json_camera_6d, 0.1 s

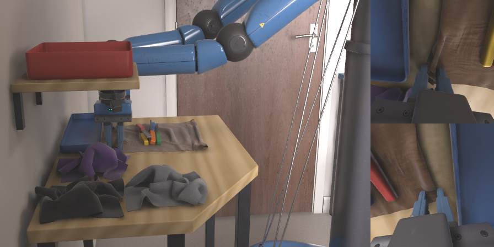R -218 0 1464, 0 96 27, -99 4 -13, 19. L -188 61 1244, 0 96 26, 100 -2 6, 19. Base. Camera 402, 0 -96 -27
{"right": {"position": [-0.218, 0.000, 1.464], "rotation": [0.131, 0.263, -0.956, -0.991, 0.037, -0.126], "gripper": 0.019}, "left": {"position": [-0.188, 0.061, 1.244], "rotation": [-0.058, -0.264, 0.963, 0.998, -0.020, 0.055], "gripper": 0.019}, "base": [0.000, 0.000, 0.000]}

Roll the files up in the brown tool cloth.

{"right": {"position": [-0.219, 0.002, 1.464], "rotation": [0.130, 0.263, -0.956, -0.992, 0.041, -0.123], "gripper": 0.019}, "left": {"position": [-0.188, 0.064, 1.244], "rotation": [-0.058, -0.264, 0.963, 0.998, -0.025, 0.054], "gripper": 0.020}, "base": [0.000, 0.000, 0.000]}
